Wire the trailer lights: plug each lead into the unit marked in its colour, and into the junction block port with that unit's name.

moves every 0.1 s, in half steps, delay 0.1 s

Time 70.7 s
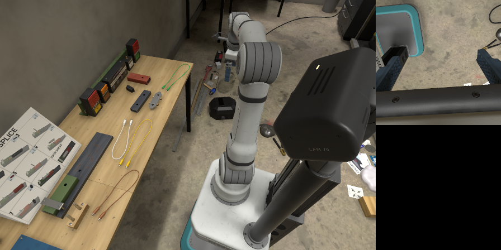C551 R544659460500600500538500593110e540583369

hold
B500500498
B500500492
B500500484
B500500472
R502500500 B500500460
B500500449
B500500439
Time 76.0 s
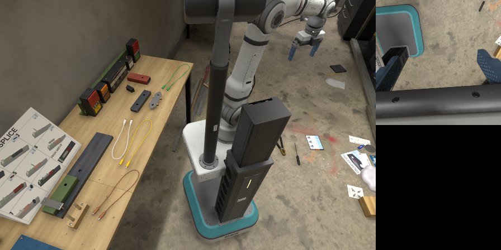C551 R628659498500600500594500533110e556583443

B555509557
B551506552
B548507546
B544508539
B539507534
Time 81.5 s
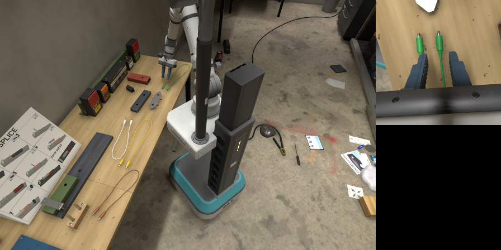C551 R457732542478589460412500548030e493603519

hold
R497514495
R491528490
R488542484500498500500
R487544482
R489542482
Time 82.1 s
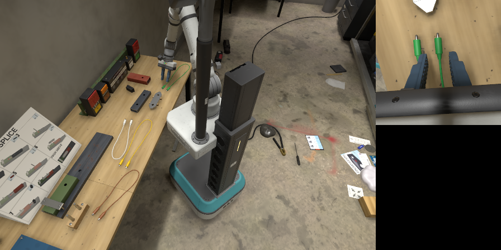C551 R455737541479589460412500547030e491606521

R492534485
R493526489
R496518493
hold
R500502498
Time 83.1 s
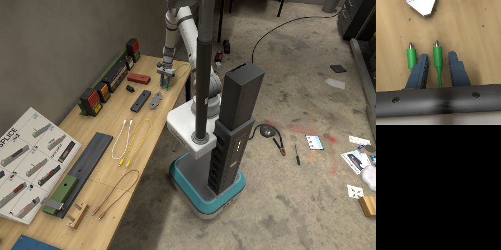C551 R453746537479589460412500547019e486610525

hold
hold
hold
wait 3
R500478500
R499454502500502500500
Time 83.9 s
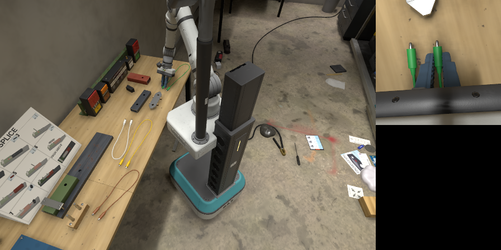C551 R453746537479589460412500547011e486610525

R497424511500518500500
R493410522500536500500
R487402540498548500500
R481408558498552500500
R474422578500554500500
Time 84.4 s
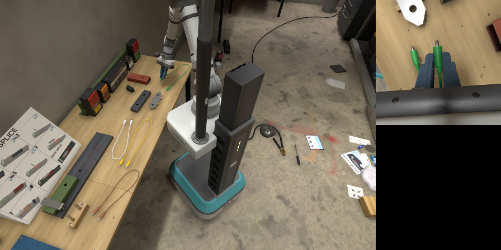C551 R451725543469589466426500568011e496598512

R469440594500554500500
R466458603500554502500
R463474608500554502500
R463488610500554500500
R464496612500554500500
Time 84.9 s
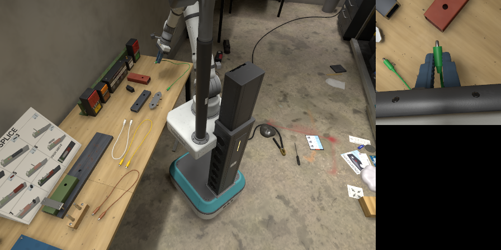C551 R443713567457589484465500594011e497600515

R464504612500554500500
R462508612502556501500
R459514609502556501500
R456520606502552500500
R452538598502540500500
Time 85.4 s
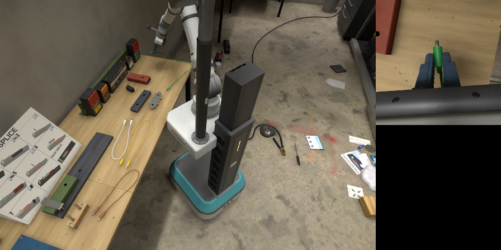C551 R434714593454589503508501600011e493607524

R449556587502526500500
R446576558
R448584531
R450578514
R453564511
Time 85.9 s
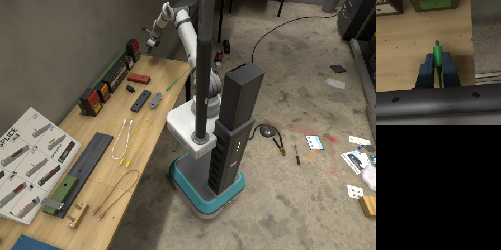C551 R420731611456589512528501596011e481626538

R462544511
R471530509
R483512504
R494504499
hold
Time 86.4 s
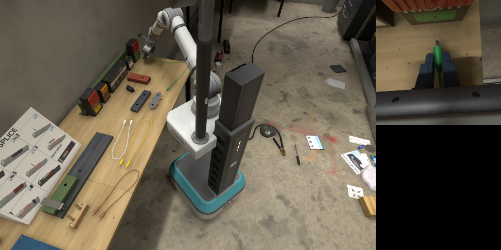C551 R412739613456589512528500596011e477633541

hold
hold
R485498506500502500500
R472496511
R466496510
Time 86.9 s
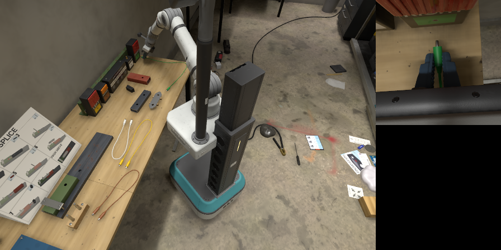C551 R409739614456589513528500596011e475635541

R469496510500500502500
R475498508
R479500507
R483500504
R481498505
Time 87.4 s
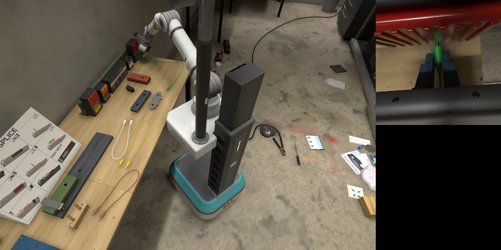C551 R404739616456589512528501596011e473638541

R479500507
R477500508
R475500508
R477500508
hold
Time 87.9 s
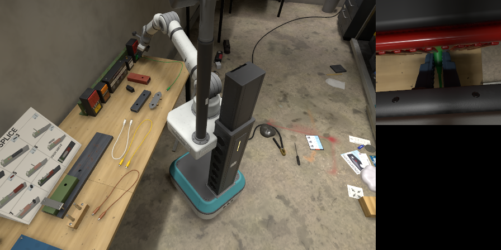C551 R402738616457590512528501596011e471641542

hold
hold
R487500505
R492502502
R498502500
R502502500
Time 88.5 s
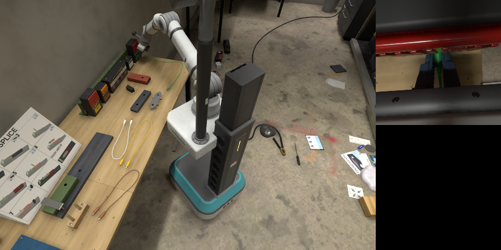C551 R402738616456589512528501596011e472640541

R504502499
hold
hold
R504502499500500498519
hold
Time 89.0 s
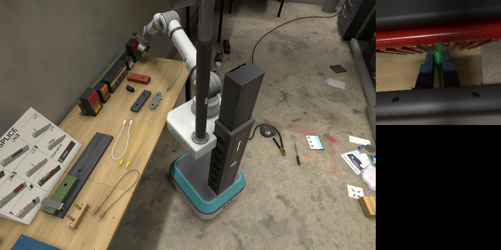C551 R402738616455588513528500596011e472639541

hold
hold
hold
R500498500
R502496500
R511480493
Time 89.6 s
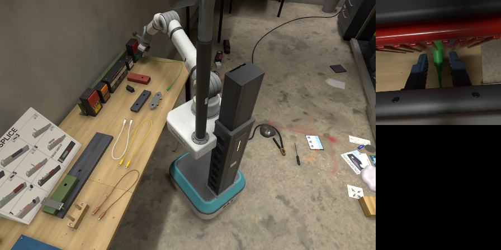C551 R403739616456589513528500596030e472639541

R521460485
R532440463
R541432441500500500540
R541438414500502500540
R536450396500502500540
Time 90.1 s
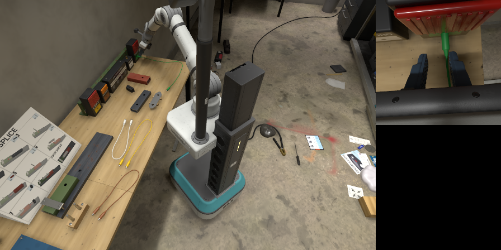C551 R410727608455588513529500596030e478621532

R531468383500502498540
R526480380500500498538
R523490375500500498500
R519498376500502498500
R514506379
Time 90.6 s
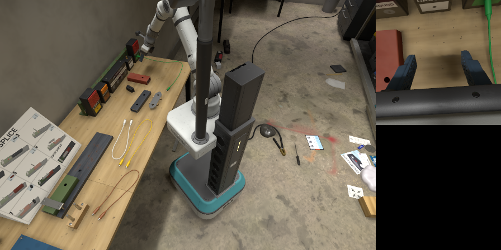C551 R417721578456589514530499595073e483603514

R508516391
R501528411498500499500
R494538434
R487540464500500498500
R486536485
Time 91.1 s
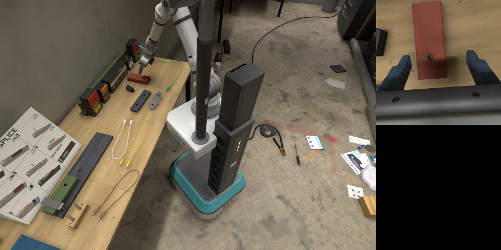C551 R418726556457589514531500595080e482600506

R491520498
R498508499
hold
hold
hold
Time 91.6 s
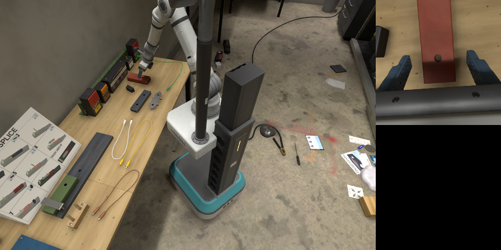C551 R416730554457589515531499595080e479602507

R492510502
R487522505
R479538507498500500500
R475546508
R477544506
R479538507
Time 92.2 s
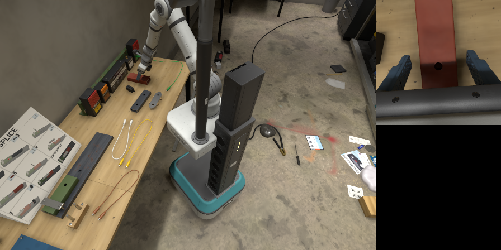C551 R413737555457589514531500595080e474607511

R487528505
R491520504
hold
R498502500
hold
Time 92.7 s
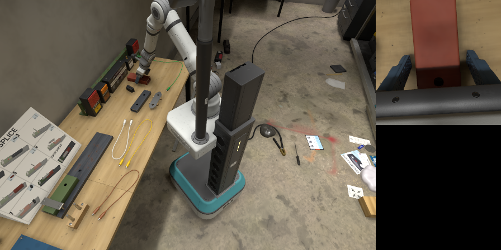C551 R409744557457589514531500595080e469612515

R500500500500500500471
hold
hold
hold
hold
hold
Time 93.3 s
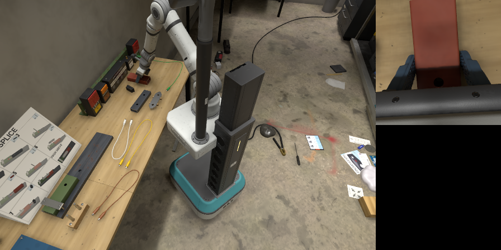C551 R409744557457589514531500595058e469612515

hold
hold
R502498500500502500492
R508498498
R517498494
R527498491
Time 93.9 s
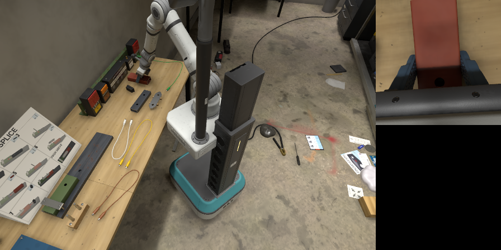C551 R410744556457589514532500595058e470612515

R531498490
R529498491
R523498492
hold
hold
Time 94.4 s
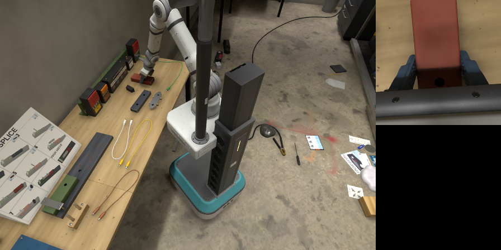C551 R416744555457589514532500595058e472610515

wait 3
R500496498
hold
hold
R502496500
hold
hold
R500496500500500502518
hold
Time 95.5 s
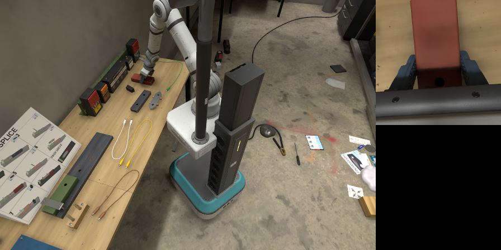C551 R416744554457589514532500595058e472610514

hold
R502496500
hold
hold
hold
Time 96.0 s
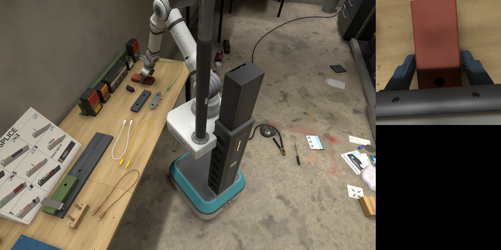C551 R416743554457589514532500595071e473610514

hold
R505488497
R515470494
R531448490500496500500
R547434489500488500500
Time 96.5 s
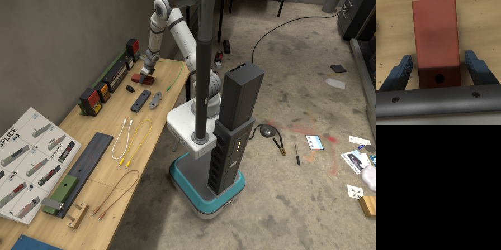C551 R418740554456589514532500595076e477606511

R554432487500474500500
R556442486500458500500
R556456486500446500500
R559464488500442500500
R563470489500442498460
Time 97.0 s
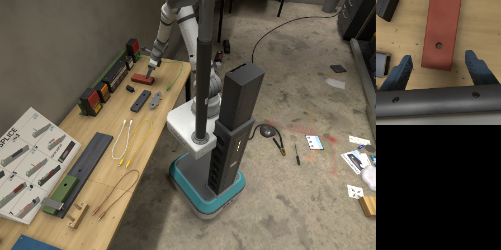C551 R432725551454589500500500600076e491597507

R565476488500442498460
R567484490498442500460
R569490489498442500460
R569494487500442500466
R568500485500442500500
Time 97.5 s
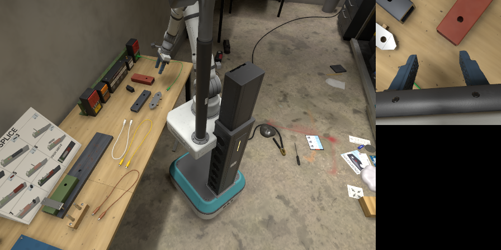C551 R447721548459589480456500590055e498596509

R566508482500444500500
R561516481500446500500
R548524478500452500500
R532528480500458498500
R516532482500470498500
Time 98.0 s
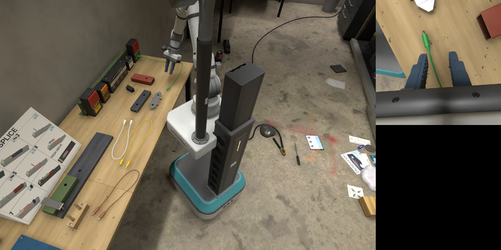C551 R464724543473589463417499556030e500598514

R504532483500484500500
R499526486500494500500
hold
hold
hold
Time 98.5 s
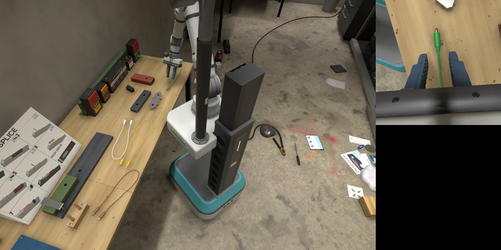C551 R465730540478589460412500547030e498600517

R498516490
R494534483
R490550476
R488552474
R488548476
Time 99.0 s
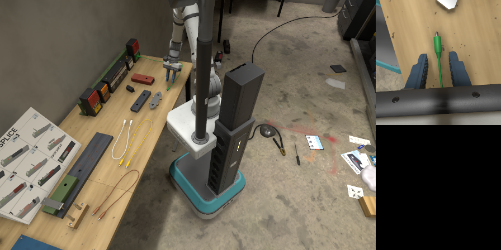C551 R463739536478589460412500547030e494604521

R491540480
R494530485
R496522491
R497512495
hold
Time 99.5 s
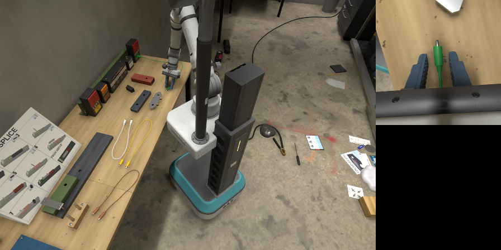C551 R461746533478589460412500547030e491608524

hold
R500498500502500500470
hold
R500500500500500500500
hold
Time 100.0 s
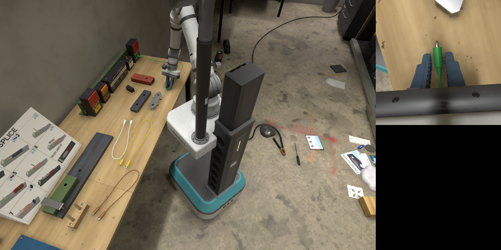C551 R461746533478589460412500547013e490608524

hold
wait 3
R500478500
R498454500500502500500
R496424501500518500500
R490408502500536500500
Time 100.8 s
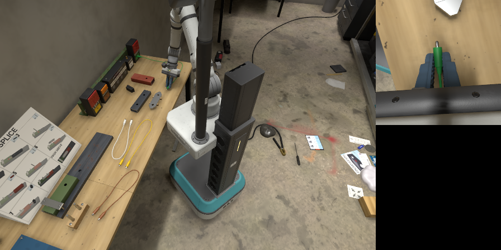C551 R461740533478589461412500548011e494602518

R483394506500548500500
R471392507500552500500
R456396513498554500500
R443404518498554500500
R426422524500554500500
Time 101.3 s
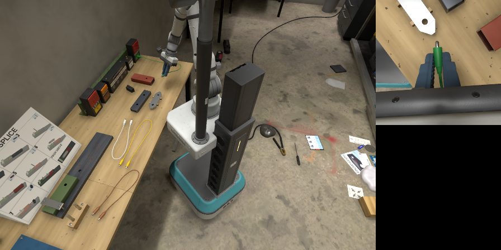C551 R454714535463589473441500581011e503589496

R410440526500554502500
R396464530500554502500
R391484533500554502500
R389500533500554502500
R391512533500554502500
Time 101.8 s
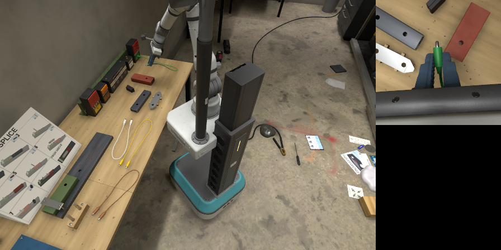C551 R433703541456589491479500598011e500588491

R393526532500554502500
R398542531500552502500
R414566527500540502500
R431586521500526500500
R448600517500512500500
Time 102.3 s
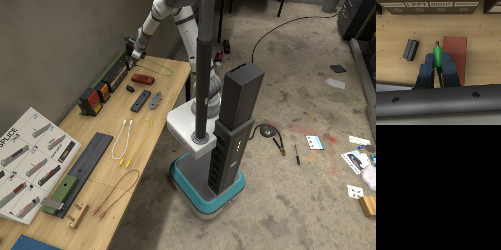C551 R405713548455589511524500597011e480598499

R458602514
R464588513502502500500
R466570512
R467546510
R473530509
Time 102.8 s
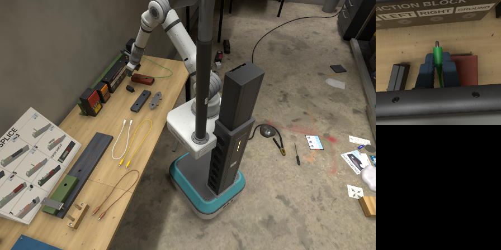C551 R395733551456589513528500596011e467609507

R485514506
R496506501
hold
hold
hold
